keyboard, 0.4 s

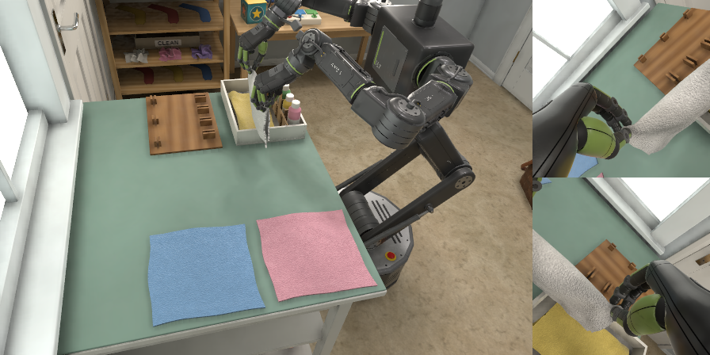R 3 663 1159, -3 100 -1, -91 -3 -41, 0, tips 17 42 123, 24 56 125, 5 54 124, -10 43 56, -22 42 51. L 48 662 957, -2 100 -1, 100 2 7, 0, tips 17 -43 122, 23 -58 125, 5 -54 124, -10 -43 56, -22 -42 51. Base. Camera 1682, 5 70 71, 100 -7 0

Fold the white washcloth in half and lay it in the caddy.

R> a1 w3 L> w2 B -17 -101 0.0
